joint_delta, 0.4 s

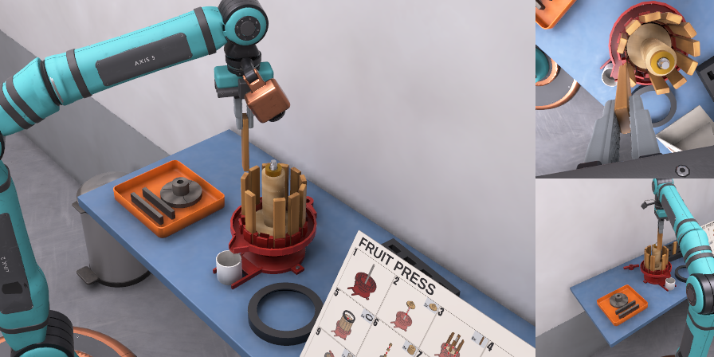R joints 8 -7 83 0 104 92, 550 -68 364, 0 -1 -100, 98 -18 0, 11. Camera 114 -1301 1165, 30 75 -59, 93 -37 0

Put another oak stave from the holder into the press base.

R496487541500472512489
